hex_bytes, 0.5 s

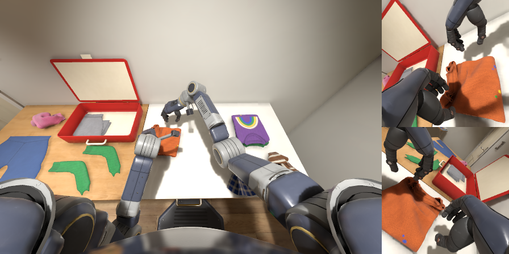R -108 563 450, -10 99 0, -99 -10 -1, 38, tips 15 20 124, 21 73 125, 4 73 125, -13 73 122, -28 75 109. L -176 564 301, -2 100 5, 44 5 -90, 38, tips 15 -20 124, 21 -73 125, 4 -73 125, -12 -74 122, -28 -76 109. Base. Head 0 54. Camera 1430, 0 81 58, 100 0 0

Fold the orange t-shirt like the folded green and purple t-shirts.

8A46E093A8A681F6119C38008008008008008008008008008008008008008008009D69209427B47E051A9BA800800800800800800800800800800800800800800800800800800800800
